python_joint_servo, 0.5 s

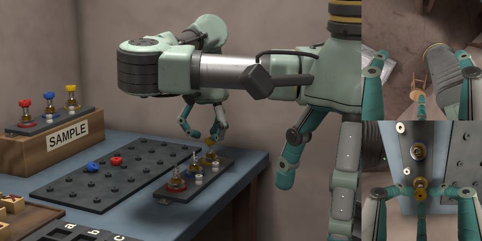R joints 93 37 82 121 48 114 80, 67 -594 73, -1 0 -100, -10 -99 0, 34, tips 0 -25 133, 22 12 132, -22 12 133. L joints 117 25 -87 97 -108 126 -59, 444 86 259, 0 0 -100, 0 -100 0, 142, tips 0 82 147, 71 -41 147, -71 -41 147. Torso joints 247. Base. Camera 826 362 468, -56 -78 -28, -81 59 -2
right.servo_j([1.626, 0.652, 1.440, 2.109, 0.830, 1.990, 1.394])
right.gripper.move(0.034)
right.move_thumb(0.000, -0.025, 0.133)
right.move_index(0.022, 0.012, 0.132)
right.move_middle(-0.022, 0.012, 0.133)
left.servo_j([2.041, 0.434, -1.511, 1.691, -1.886, 2.199, -1.030])
left.gripper.move(0.142)
left.move_thumb(0.000, 0.082, 0.147)
left.move_index(0.071, -0.041, 0.147)
left.move_middle(-0.071, -0.041, 0.147)
torso.move(0.247)
base.move(0.000, 0.000, 0.000)

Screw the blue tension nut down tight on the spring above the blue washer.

right.servo_j([1.662, 0.524, 1.425, 1.801, 0.796, 2.026, 1.449])
right.move_thumb(0.000, -0.025, 0.132)
